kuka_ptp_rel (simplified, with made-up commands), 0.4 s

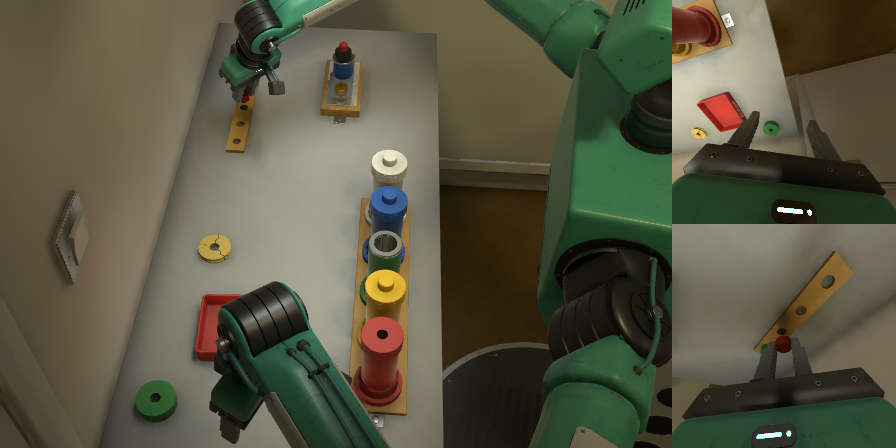R joints 100 41 -113 82 -101 70 -101, 737 -326 55, 29 -20 -94, 56 83 0, 22. L joints 121 79 -104 121 98 -92 28, 475 398 210, 16 -4 -99, 25 97 0, 71. Torso joints 542. Camera 267 815 1085, 15 -63 -76, -97 -24 1

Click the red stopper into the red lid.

R: PTP_REL {A1 5.31, A2 0.22, A3 2.12, A4 11.24, A5 1.57, A6 4.66, A7 1.54}
R: GRIP(14.1)
L: PTP_REL {A1 -0.07, A2 -0.05, A3 -0.05, A4 -0.05, A5 -0.05, A6 0.08, A7 -0.01}
